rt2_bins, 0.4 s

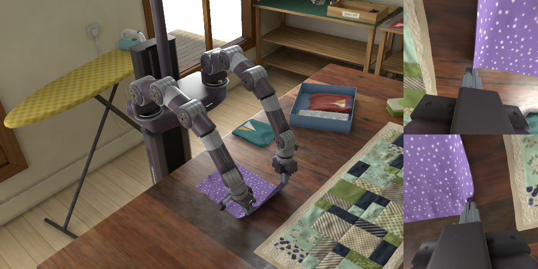R 568 -99 59, 0 32 -95, 100 4 1, 2. L 555 128 57, 0 1 -100, -100 -4 0, 2. Base. Camera 1403 -884 1214, -67 48 -56, 63 77 -9

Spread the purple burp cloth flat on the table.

0 142 129 115 125 127 128 255 141 129 115 126 128 128 253 128 128 128
